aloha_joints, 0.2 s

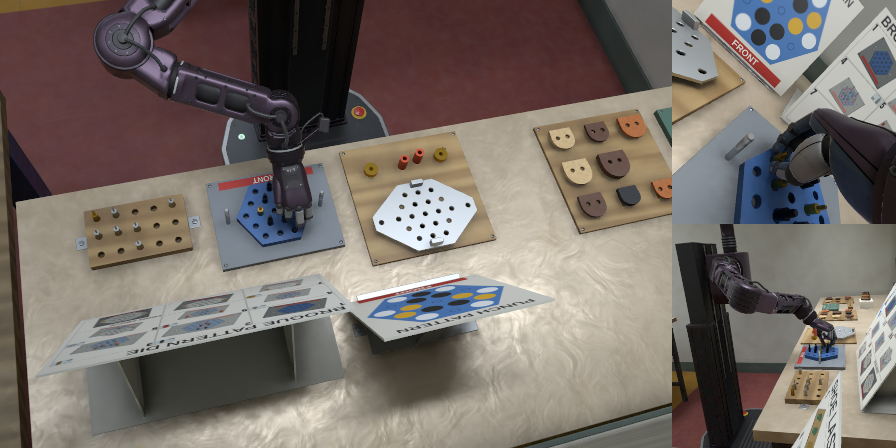R joints 67 59 -93 121 24 -65 82, 480 -186 843, 9 0 -100, 100 -4 9, 10, tips 13 28 104, 21 51 105, 5 51 105, -8 34 52, -18 33 48. Torso joints 647. Base. Camera 964 -362 1908, -38 20 -90, 29 95 9
[1.162, 1.023, -1.629, 2.114, 0.422, -1.141, 1.433, 0.12, 0.013, 0.028, 0.104, 0.021, 0.051, 0.105, 0.005, 0.051, 0.105, -0.008, 0.034, 0.052, -0.018, 0.033, 0.048, 0.647, 0.000, 0.000, 0.000]

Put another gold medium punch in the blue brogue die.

[1.166, 1.025, -1.626, 2.118, 0.428, -1.144, 1.430, 0.19, 0.012, 0.026, 0.105, 0.020, 0.053, 0.105, 0.006, 0.053, 0.105, -0.008, 0.034, 0.054, -0.017, 0.033, 0.049, 0.647, 0.000, 0.000, 0.000]
